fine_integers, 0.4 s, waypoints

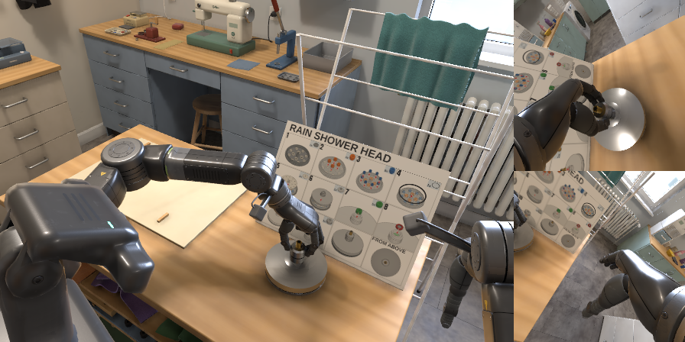R 557 -277 254, 0 0 -100, 97 24 0, 96, tips 15 -12 123, 21 106 124, 4 106 125, -13 107 122, -28 104 102. L 572 47 83, 1 0 -100, -57 82 0, 32, tips 16 -23 124, 23 -70 125, 6 -69 125, -10 -43 56, -22 -42 51. Base. Camera 61 -323 748, 57 58 -58, 73 -68 3
55729,-27665,25390,-19405,-24680,13,9600,1495,-1204,12306,2111,10564,12424,395,10632,12533,-1254,10668,12163,-2815,10435,10223,57202,4655,8253,-9445,29903,-25,3167,1573,-2300,12433,2329,-7002,12525,560,-6931,12495,-1033,-4283,5609,-2198,-4156,5120,0,0,0

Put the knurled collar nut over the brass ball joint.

55739,-27681,25401,-19411,-24688,27,9600,1492,-1200,12307,2112,10562,12425,393,10631,12533,-1256,10666,12164,-2816,10434,10224,57222,4759,8025,3158,31164,-44,1705,1474,-3795,12035,2245,-6117,12335,560,-6277,12306,-1070,-4240,5569,-2158,-4152,5114,-14,-6,-1
